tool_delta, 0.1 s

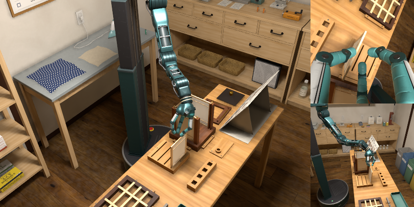R 58 1170 1191, -36 82 -45, -78 0 62, 27, tips 0 -22 152, 18 11 152, -19 11 152. Base. Camera 1407, -3 63 77, 100 5 0

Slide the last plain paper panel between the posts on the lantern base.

R497499505500500500501t500500500i501500500m501499499 B500500500
